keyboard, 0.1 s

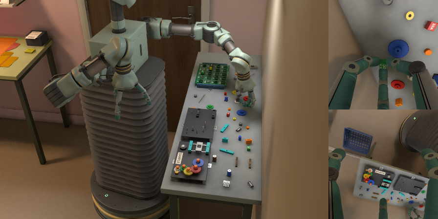R -177 843 1202, 0 100 0, 38 0 93, 142, tips 0 -82 147, 71 41 147, -71 41 147. L 365 1105 1546, 20 98 -4, -98 20 -4, 14, tips 0 15 146, 13 -8 147, -12 -7 146. Base. Camera 1164, -3 59 81, 100 4 0

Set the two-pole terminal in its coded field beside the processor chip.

L> a8 r1 w22 q1 x13
